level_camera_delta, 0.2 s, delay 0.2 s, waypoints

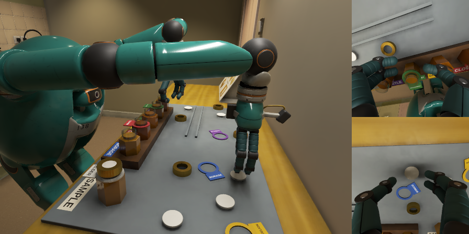R 161 269 434, 0 100 0, -17 0 -99, 57, tips 0 -37 146, 12 36 146, -12 36 146. L -10 222 747, 0 100 2, -50 1 -87, 45, tips 0 32 130, 12 -31 131, -12 -31 131. Base. Camera 330, 1 36 93, 100 -2 0

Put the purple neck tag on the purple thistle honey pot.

R499501500500500500499t500500500i500500500m500500500 L600520470500556500499t500500500i500500500m500500500 B500500500
